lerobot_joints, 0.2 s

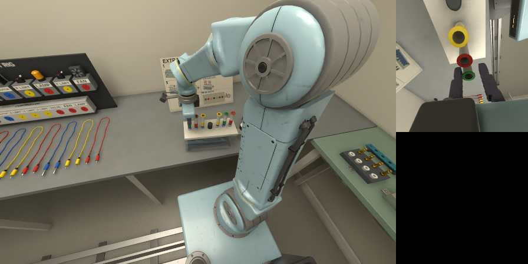R joints -10 6 6 118 -18 66 96, 418 97 195, -1 1 -100, -99 15 1, 29. Torso joints 487. Base. Head -15 52. Camera 13 165 608, 60 -16 -79, -26 -97 0
{"j1.pos": -9.8, "j2.pos": 6.4, "j3.pos": 5.6, "j4.pos": 118.0, "j5.pos": -18.1, "j6.pos": 65.9, "j7.pos": 95.8, "grip.pos": 40, "t1.pos": 487.0, "forward.pos": 0.0, "left.pos": 0.0, "turn_left.pos": 0.0, "pan.pos": -15.0, "tilt.pos": 51.9}

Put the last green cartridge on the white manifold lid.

{"j1.pos": -9.7, "j2.pos": 5.5, "j3.pos": 5.5, "j4.pos": 116.0, "j5.pos": -19.1, "j6.pos": 69.4, "j7.pos": 94.5, "grip.pos": 48, "t1.pos": 487.1, "forward.pos": 0.0, "left.pos": 0.2, "turn_left.pos": 0.0, "pan.pos": -15.0, "tilt.pos": 51.9}
